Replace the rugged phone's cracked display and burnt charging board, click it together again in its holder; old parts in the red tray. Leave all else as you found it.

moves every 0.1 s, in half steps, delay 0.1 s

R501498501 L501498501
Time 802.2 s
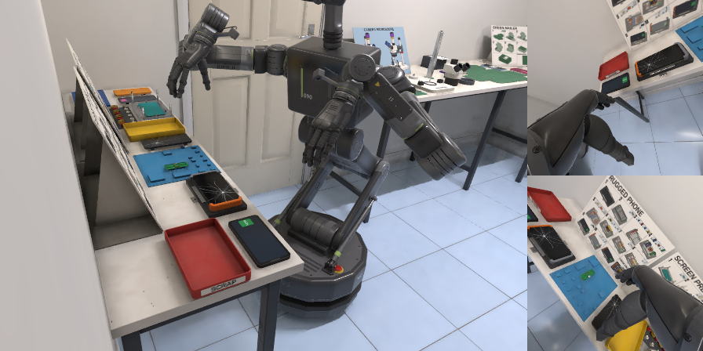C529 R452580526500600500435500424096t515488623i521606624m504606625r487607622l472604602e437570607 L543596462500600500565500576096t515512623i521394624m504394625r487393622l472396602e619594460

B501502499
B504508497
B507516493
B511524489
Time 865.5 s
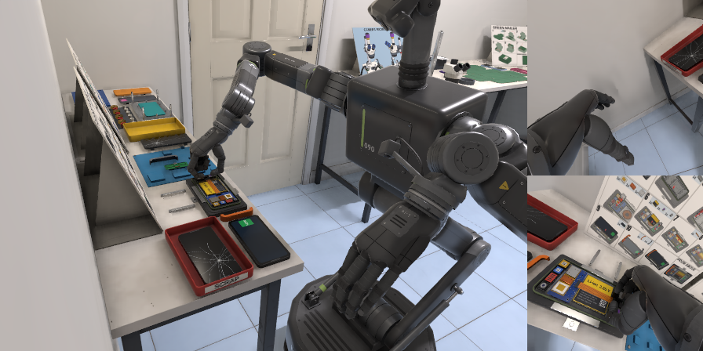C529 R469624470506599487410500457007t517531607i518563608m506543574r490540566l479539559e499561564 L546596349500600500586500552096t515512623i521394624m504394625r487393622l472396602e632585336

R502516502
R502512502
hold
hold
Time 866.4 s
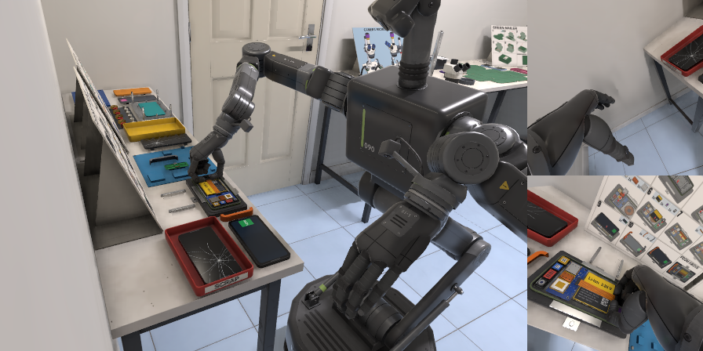C529 R469627470506599487410500457004t517533607i518561609m506543574r490540566l479539559e499562564 L546596349500600500586500552096t515512623i521394624m504394625r487393622l472396602e632585336

Ri501494499
Rt501502498i501497498r500500499
R502500502500500500500t501508496i501495496m500500497r500500497l500500498
Rt501511495i502492495
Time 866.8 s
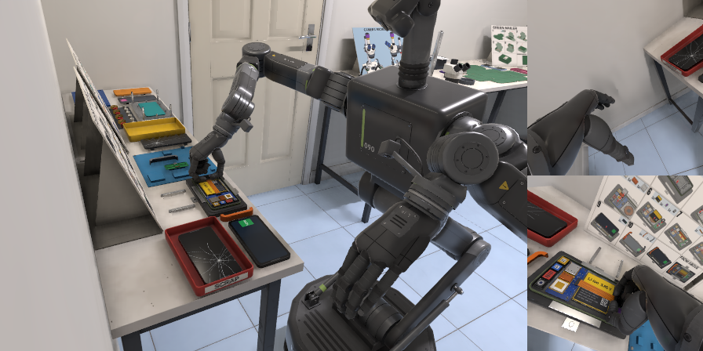C529 R469627470506599487410500457004t518532607i519557608m506543574r490541566l479539559e499562564 L546596349500600500586500552096t515512623i521394624m504394625r487393622l472396602e632585336

Rm500500497r500500497l501500497
Ri501490495m500500497r500500497
Rt500510495m500500497r500500497l501500498
R502498500m500500497r500500497l500500498
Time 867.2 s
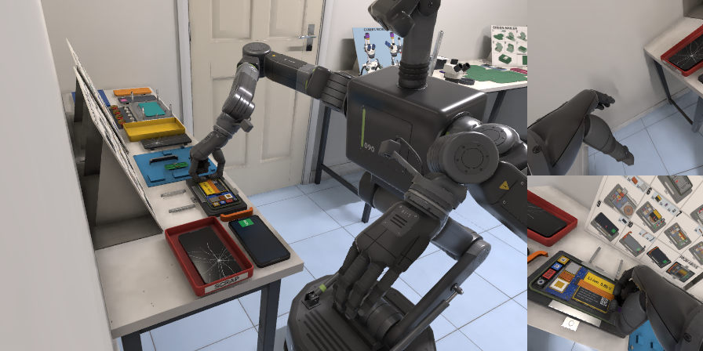C529 R469627470506599487410500457003t518533607i519558608m506543570r490540562l479539556e499562564 L546596349500600500586500552096t515512623i521394624m504394625r487393622l472396602e632585336

R500496500
Ri502490494m500500497r500501497l500500498
R500494500
R502492502
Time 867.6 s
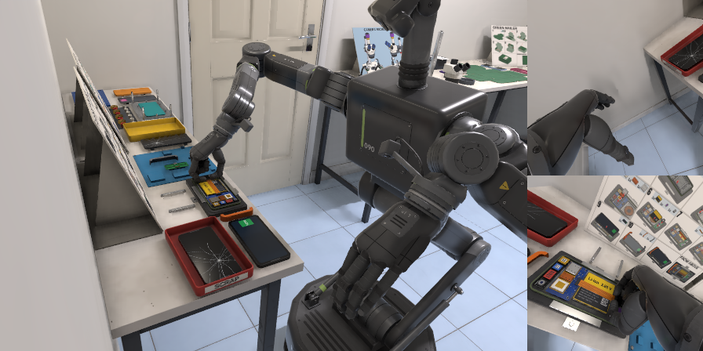C529 R469627470506599487410500457003t517533607i518558609m506543566r490540559l479539554e499562564 L546596349500600500586500552096t515512623i521394624m504394625r487393622l472396602e632585336

Rm500501498r499501498l500501499
R502490500
R502490500
R502484500m500501499r500501499l500501499
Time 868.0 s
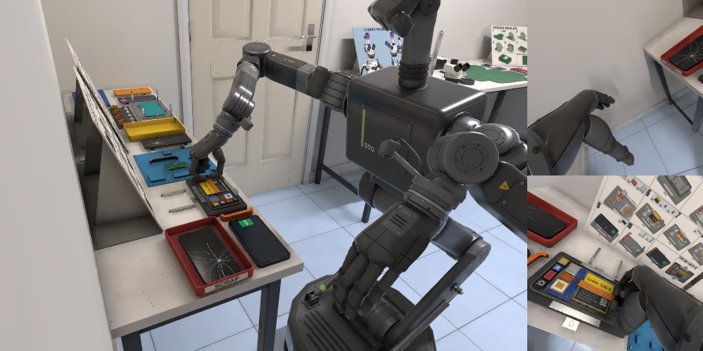C529 R469626470506599487410500457003t517533607i518558608m506544563r490542557l479540552e499562564 L546596349500600500586500552096t515512623i521394624m504394625r487393622l472396602e632585336

R502484502
hold
hold
hold
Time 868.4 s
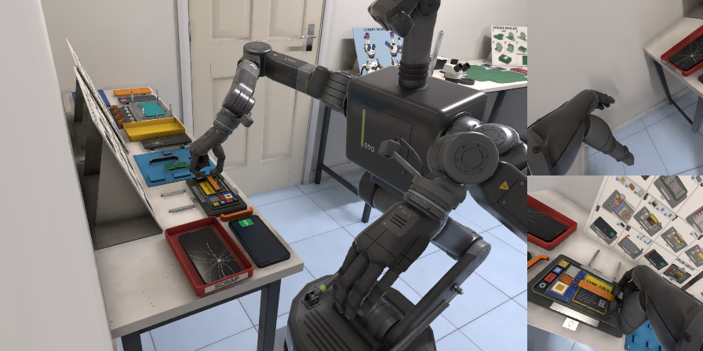C529 R469623470506599487410500457004t517533607i518558608m506545563r490542556l478541551e500562564 L546596349500600500586500552096t515512623i521394624m504394625r487393622l472396602e632585336

R495492514
R487488529
R477488556
R467492579
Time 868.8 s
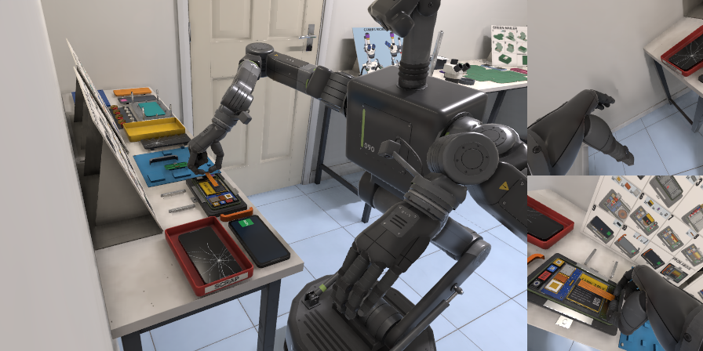C529 R468622473506599487410500457004t517533607i518558608m506545563r490542556l478541551e501563567 L546596349500600500586500552096t515512623i521394624m504394625r487393622l472396602e632585336

R457496601
R454500608498500500500
R455506606
R460514595
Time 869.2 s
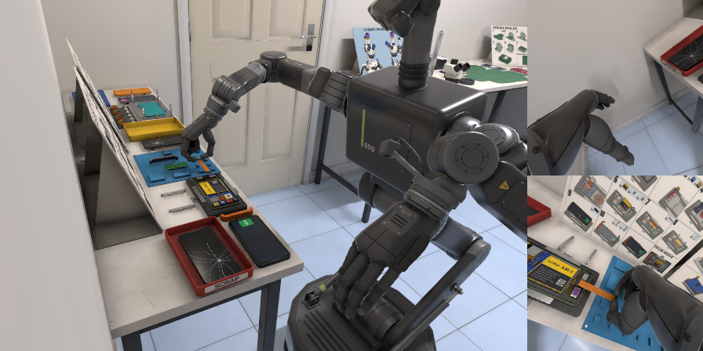C529 R459622493506599486410500457004t517533607i518558608m506545563r490542556l478541551e514570578 L546596349500600500586500552096t515512623i521394624m504394625r487393622l472396602e632585336

R472524566
R485532539
R495528516
R500518504
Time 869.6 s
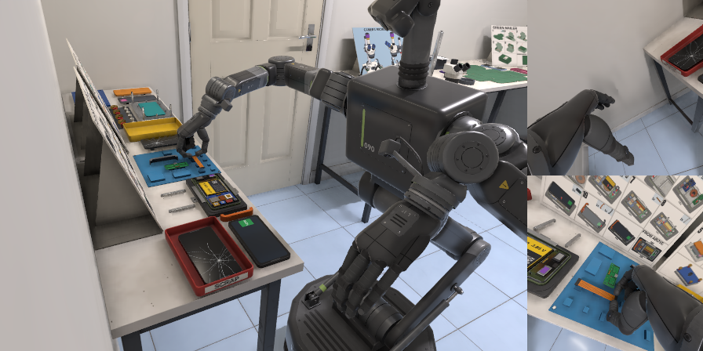C529 R454627505506599486410500457004t517533607i518558608m506545563r490542556l478541551e522575583 L546596349500600500586500552096t515512623i521394624m504394625r487393622l472396602e632585336

hold
R502502498t501508496i502492495
Rt500503499i500497499
Rt500499500i500501500
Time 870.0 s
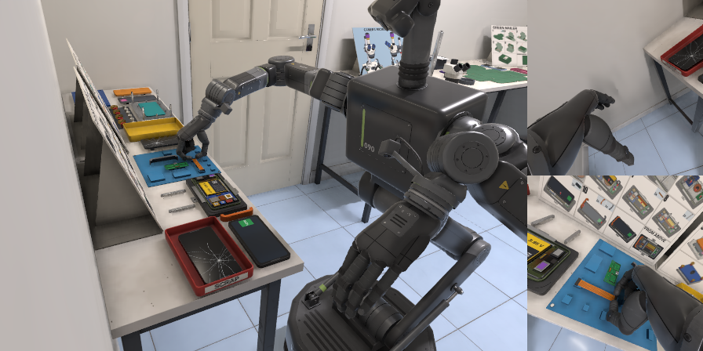C529 R453629505506599486410500457004t517533607i519558608m506545563r490542556l478541551e522575583 L546596349500600500586500552096t515512623i521394624m504394625r487393622l472396602e632585336

Rt500498500
Rt500497500i500503500
Ri499505500m500499504r500498502l500499502
Rt500499500m500499506r500498506l501498505
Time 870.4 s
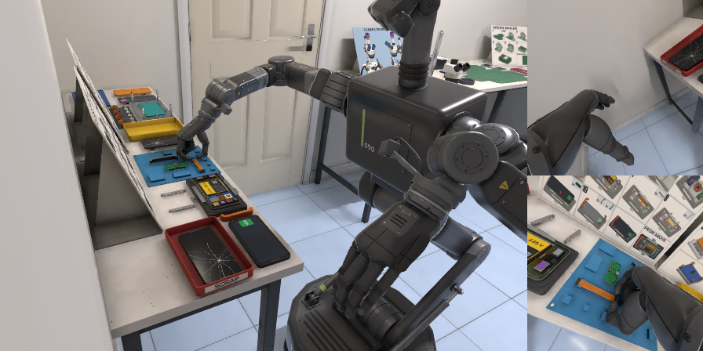C529 R453629505506599486410500457007t517530607i518560608m506545563r490542556l478541551e522575583 L546596349500600500586500552096t515512623i521394624m504394625r487393622l472396602e632585336

Rt500501499m500500506l500499504
Rm500500506
Ri500500499m500499505r500500502l500500502
Rm500500502r500500502
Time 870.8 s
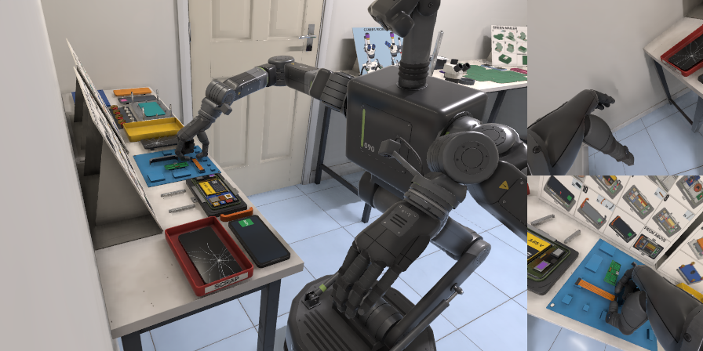C529 R453629505506599486410500457008t517531606i518564608m506544571r490540562l478540556e522575583 L546596349500600500586500552096t515512623i521394624m504394625r487393622l472396602e632585336

Rm500500502r500500502
Rr500500502l501500502
Rr500500502
R502492500r500500502
R502484500l500500501
R503474494
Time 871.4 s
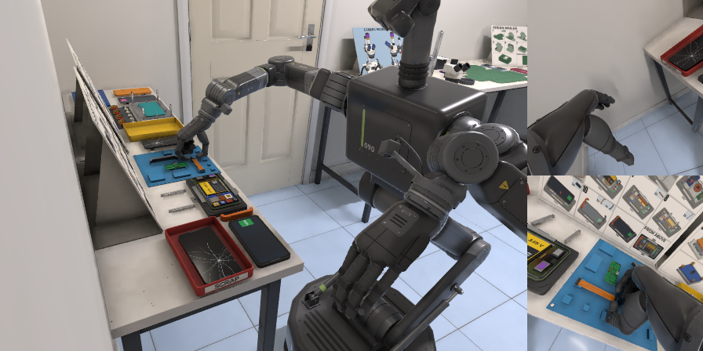C529 R454629505506599486410500457008t517531606i518564608m507544574r490540565l479539559e522575583 L546596349500600500586500552096t515512623i521394624m504394625r487393622l472396602e632585336

R506466482
R514468457504500500500t500496500i500503500
R522478430508502503500
R528488406512504505500
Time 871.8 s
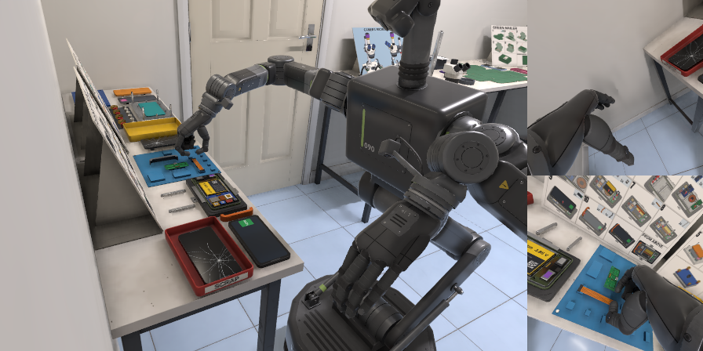C529 R455624501506599487409500457009t517530606i518564608m507544574r490540566l478539559e520573582 L546596349500600500586500552096t515512623i521394624m504394625r487393622l472396602e632585336

R529494396513504507500e415448434
R529496398514502505500e412444424
R528496410512502505500e423448421
R524500430508502503500e442464431
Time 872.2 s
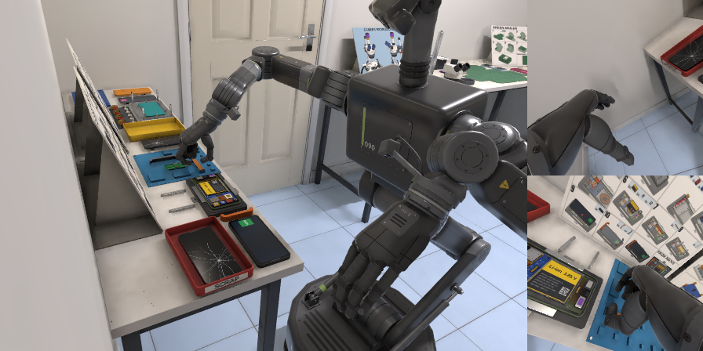C529 R460622482502600495409500459013t517527606i518567608m506544574r490540566l478539559e505564570 L546596349500600500586500552096t515512623i521394624m504394625r487393622l472396602e632584337

R516496449504502504500
R510500473502502502500
R505502488
R502504500
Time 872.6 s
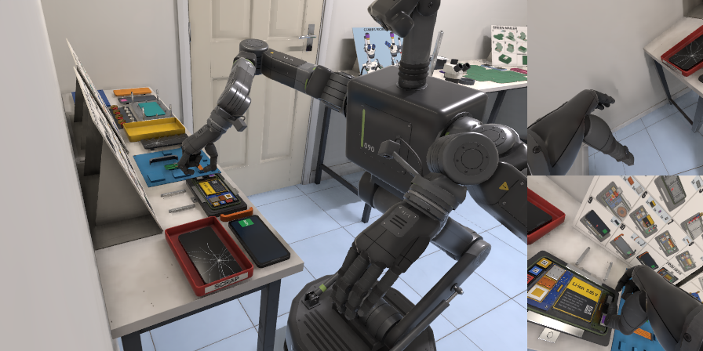C529 R463622471500600500408499461013t517527606i518567608m506544574r490540566l478539559e496559559 L546596349500600500586500552096t515512623i521394624m504394625r487393622l472396602e632585336

hold
hold
hold
hold
hold
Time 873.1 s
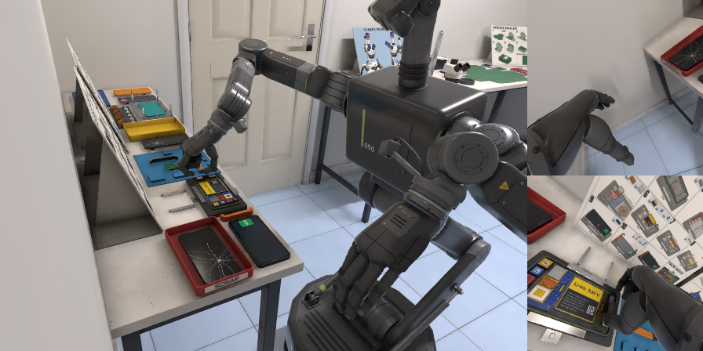C529 R463623471500600500408500461013t517527606i518567608m506544574r490540566l478539559e496559559 L546596349500600500586500552096t515512623i521394624m504394625r487393622l472396602e632585336

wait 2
R502506500
R502514498500498500500
R502516500
R500512500
R500506500500500500500
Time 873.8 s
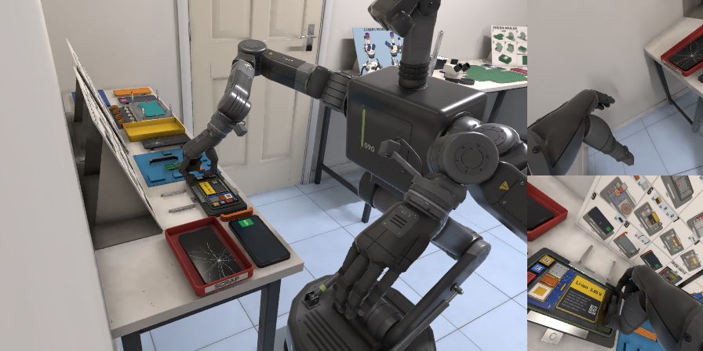C529 R463626471500600500408500460013t517527606i518567608m506544574r490540566l478539559e495560558 L546596349500600500586500552096t515512623i521394624m504394625r487393622l472396602e632585336

R502500500
hold
Rt500502500i500497500
Rt500505500i500495500
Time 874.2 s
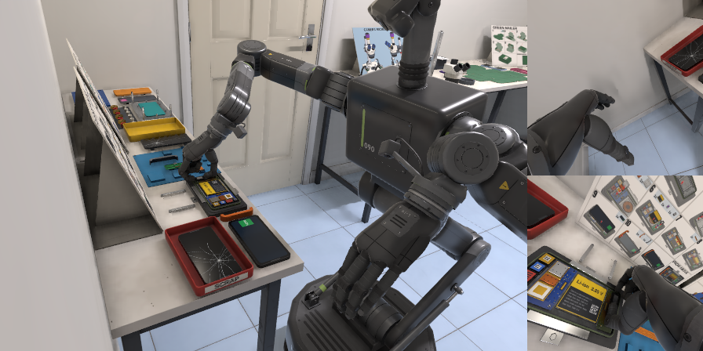C529 R463626471500600500408500460013t517527606i518566608m506544574r490540566l478539559e495560558 L546596349500600500586500552096t515512623i521394624m504394625r487393622l472396602e632585336

hold
Ri500495500
Rt500499499i500499499
Rt501502498i501497498m500500499r500500499l500500499
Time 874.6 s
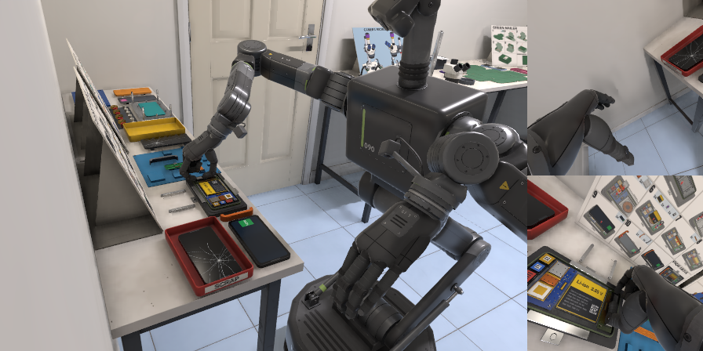C529 R463626471500600500408500460008t517530607i518563608m507544574r490540566l478539559e495560558 L546596349500600500586500552096t515512623i521394624m504394625r487393622l472396602e632585336

Rt500505498i501495497m500500497r500500497l501500497
Rt500506498
Rt500506497i501493497m500500497r500500497l501501497
Rm500500497r500500497
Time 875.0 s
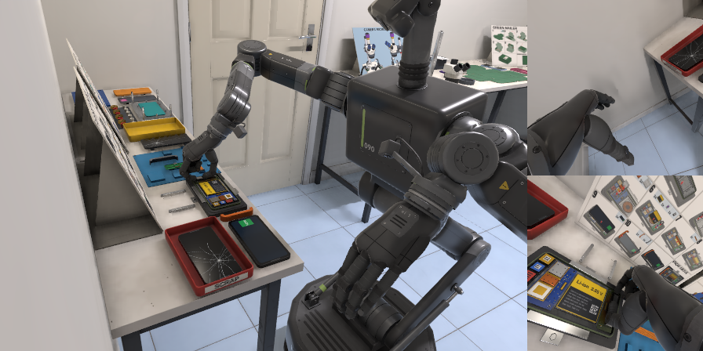C529 R463626471500600500408500460008t518530607i518563608m507544571r490540563l479540557e495560558 L546596349500600500586500552096t515512623i521394624m504394625r487393622l472396602e632585336

Rm500500497l500500498
R502494502m500500497r500500497l500500498
R502488502
R502482500m500500497r500501497l500501498
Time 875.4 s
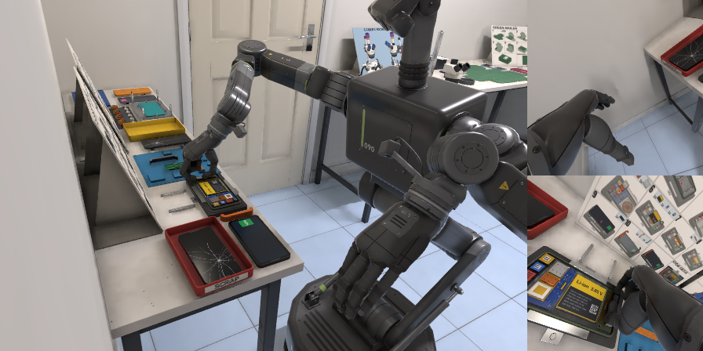C529 R463626471500600500408500460008t518530606i518563608m507544567r490540560l479540554e495560558 L546596349500600500586500552096t515512623i521394624m504394625r487393622l472396602e632585336

R502478500
Rm500500497r500501498l500501498
hold
hold
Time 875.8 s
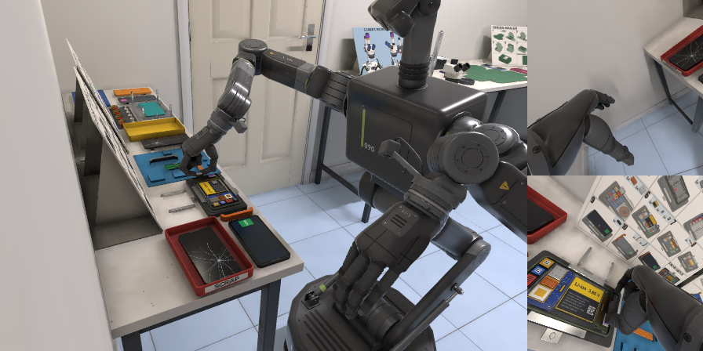C529 R463623471500600500408500460008t518530606i518563608m507544564r490541557l478541552e496559559 L546596349500600500586500552096t515512623i521394624m504394625r487393622l472396602e632585336

R493496509m500501499r499501499
R482492519
R467492533500498500500
R456496542502496500500
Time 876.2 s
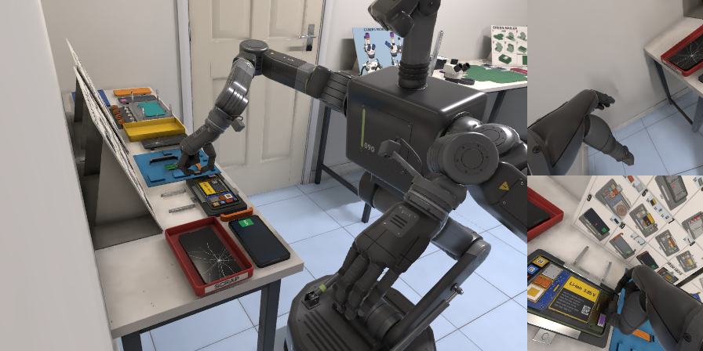C529 R461622473500600500408500460009t518530606i518563608m507545563r490542556l478542551e496560560 L546596349500600500586500552096t515512623i521394624m504394625r487393622l472396602e632585336

R452506548502496502500
R456514544500496502500
R469522533
R484524517
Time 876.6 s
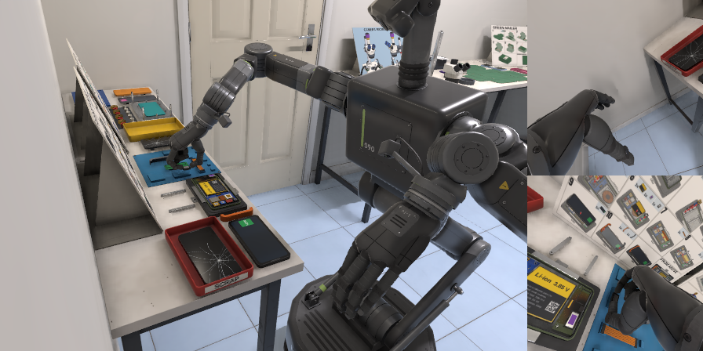C529 R452624482500600501410500457009t518530606i518563608m507545562r490542556l478542551e500563565 L546596349500600500586500552096t515512623i521394624m504394625r487393622l472396602e632585336

R497520506
R502512502
R502504500
Rt500504498i501494498r500501500
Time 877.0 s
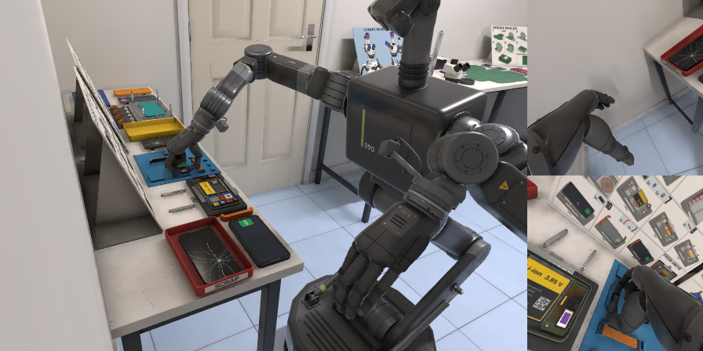C529 R450628483500600501410500457009t518530606i518563608m507545562r490542556l478542551e501564566 L546596349500600500586500552096t515512623i521394624m504394625r487393622l472396602e632585336

Rt500501499i500498499
Rt500499500i500501500r500499500
Rt500498500r500499500
Rt500497500i500502500
Ri500503500m500499504r500500503l500499501
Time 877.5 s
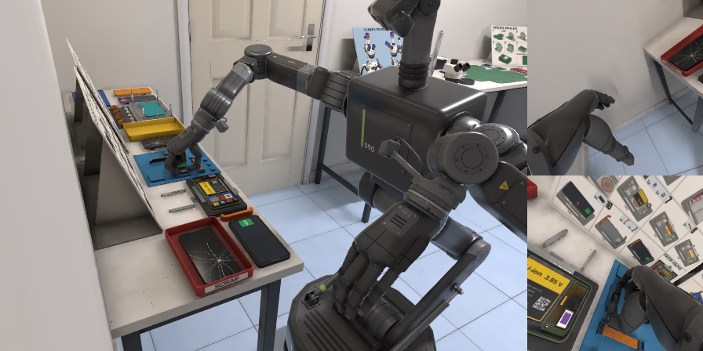C529 R450628483500600501410500457010t518529606i518564608m507545562r490542556l478542551e501564566 L546596349500600500586500552096t515512623i521394624m504394625r487393622l472396602e632585336

Rm500499506r500499504l501498505
Rm500500507l500499504
Rm500500506r500499505l500499502
Rt499500500m500500505r500500504l500500502
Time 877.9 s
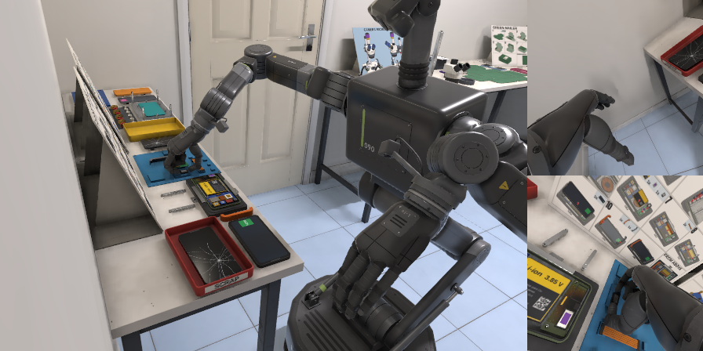C529 R450628483500600501410500457013t518527606i518566608m507544569r490541560l478540555e501564566 L546596349500600500586500552096t515512623i521394624m504394625r487393622l472396602e632585336

Rr500500504
Rm500500502
Rr500500502l501500502
hold
R502494500
R502484500l500500501e500490500
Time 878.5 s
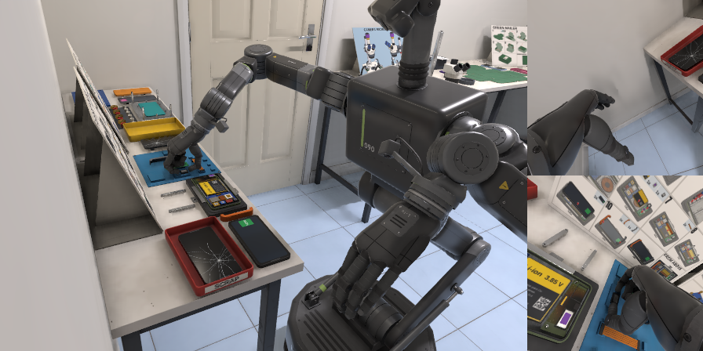C529 R450628483500600501410500457013t517527606i518566608m507544574r490540566l479540558e501564566 L546596349500600500586500552096t515512623i521394624m504394625r487393622l472396602e632585336

R508474499
R518470496
R539474487t500501500i500498499
R562480477500504500500t500504499i500496498m500500498r500500498l501500499
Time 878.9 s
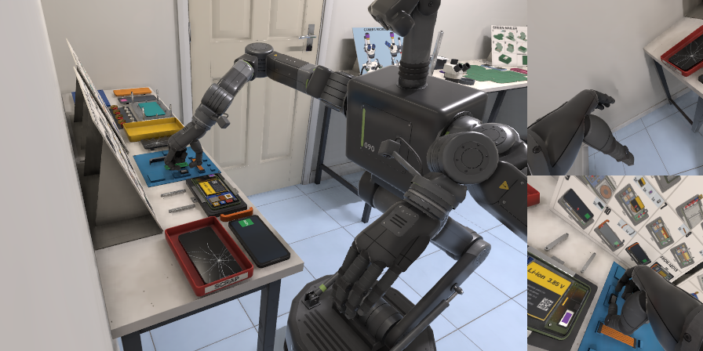C529 R451625483499600501410500457013t517527606i518566608m507544574r490540566l478540559e501563567 L546596349500600500586500552096t515512623i521394624m504394625r487393622l472396602e632585336

R577488473t500501500i500499500m499500500r500499500l500499500
R577494473500504500500m500500501r500500501
R564498478500504498500r500500501l500500501
R546500484
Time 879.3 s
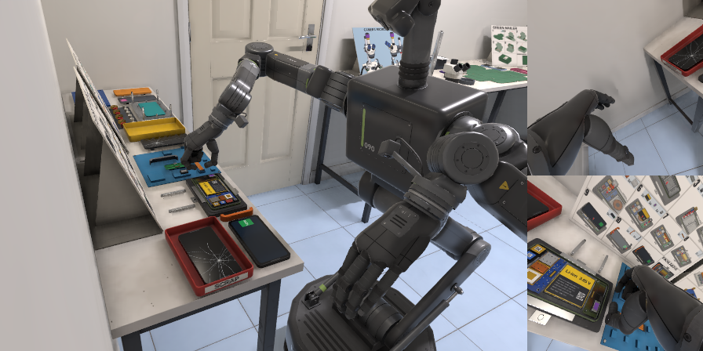C529 R465622478499600500409499459010t517529606i518565608m506544574r490540566l478539559e501562566 L546596349500600500586500552096t515512623i521394624m504394625r487393622l472396602e632585336

R527502492
R512504497
hold
hold
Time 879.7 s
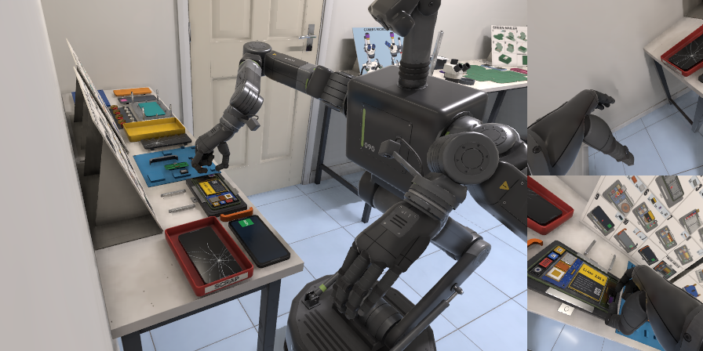C529 R471623476500600500408500461011t517528606i518565608m507544574r490540566l478539560e499561564 L546596349500600500586500552096t515512623i521394624m504394625r487393622l472396602e632585336

hold
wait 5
R500508500498500502500
R500516500
R502518502
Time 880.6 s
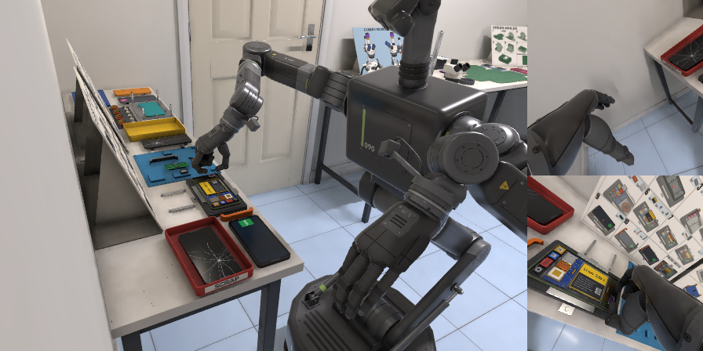C529 R471623475500600500408500460011t517528606i518565608m507544574r490540566l478539560e499562564 L546596349500600500586500552096t515512623i521394624m504394625r487393622l472396602e632585336

R502512500
R502506500
hold
hold
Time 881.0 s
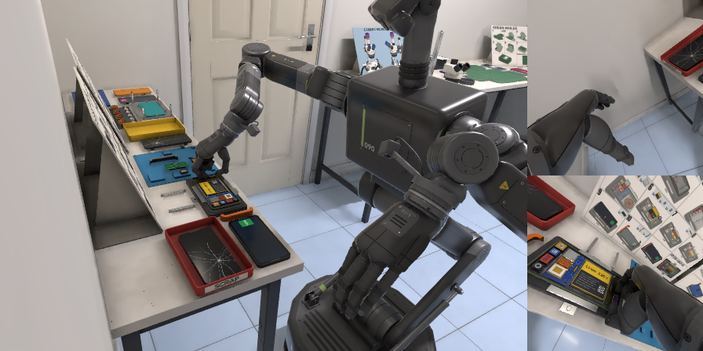C529 R471627475500600500408499460011t517528606i518565608m507544574r490540566l478539560e499563563 L546596349500600500586500552096t515512623i521394624m504394625r487393622l472396602e632585336

Rt500503500i500497500
Rt500505500i500495500
Ri500495500
Rt501502500i501495500
Rt500499499i500499499
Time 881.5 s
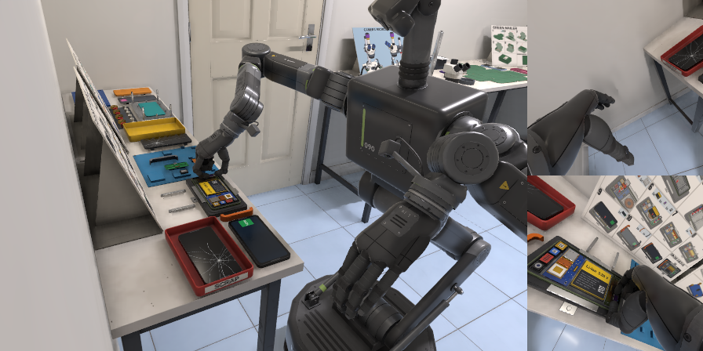C529 R471627475500600500408499460006t517531607i518561608m507544574r490540566l478539560e499563564 L546596349500600500586500552096t515512623i521394624m504394625r487393622l472396602e632585336

Rt501502498i501496497m500500499r500500498l500500499
Rt501505497i501495496m500500497r500500497l501500497
Rr500500497
Rm500500497r500500497l501501497
